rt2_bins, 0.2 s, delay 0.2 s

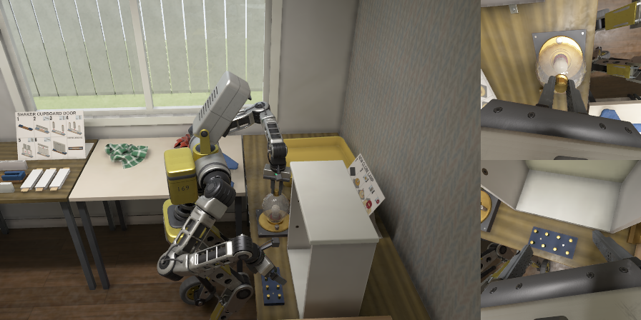R 187 -437 161, 55 15 -82, 26 -97 0, 110. L 328 -51 190, 0 0 -100, -87 48 0, 21. Base. Camera -136 -1310 1231, 20 81 -55, 97 -24 -1

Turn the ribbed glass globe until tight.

0 128 128 128 128 128 128 0 128 127 128 128 128 45 217 128 128 128
